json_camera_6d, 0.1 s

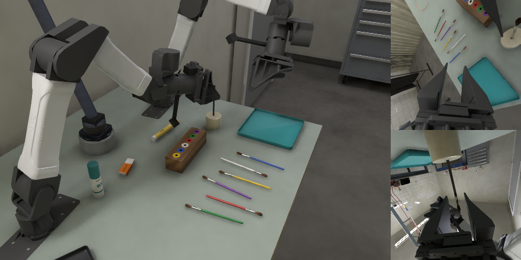R 53 -105 986, 82 -14 56, -55 -47 69, 36. L 159 -124 911, -21 97 -15, -10 13 99, 36. Camera 567, 1 -84 -55
{"right": {"position": [0.053, -0.105, 0.986], "rotation": [-0.163, 0.873, 0.460, -0.550, -0.467, 0.692], "gripper": 0.036}, "left": {"position": [0.159, -0.124, 0.911], "rotation": [-0.974, -0.217, -0.065, -0.095, 0.135, 0.986], "gripper": 0.036}}

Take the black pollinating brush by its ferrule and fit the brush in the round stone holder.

{"right": {"position": [0.051, -0.100, 0.986], "rotation": [-0.168, 0.874, 0.455, -0.549, -0.467, 0.693], "gripper": 0.036}, "left": {"position": [0.159, -0.124, 0.911], "rotation": [-0.974, -0.217, -0.064, -0.094, 0.134, 0.986], "gripper": 0.036}}
